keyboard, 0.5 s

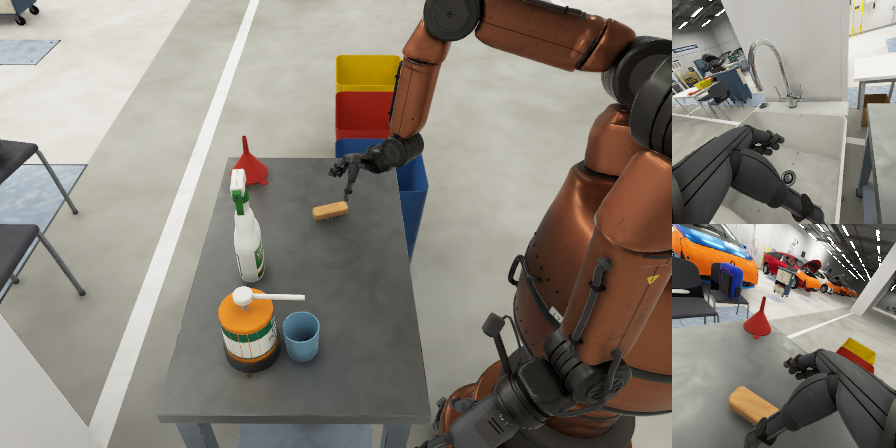R 12 746 939, -46 87 -15, -34 -2 94, 81, tips 13 -10 103, 18 89 104, 3 90 105, -11 90 102. L 136 644 285, -37 87 33, 65 -1 76, 81, tips 13 10 103, 18 -89 104, 3 -90 105, -11 -90 102. Camera 854, 0 68 73, 100 0 0

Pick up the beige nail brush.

R> a5 f24 w4 i1 e1 l2
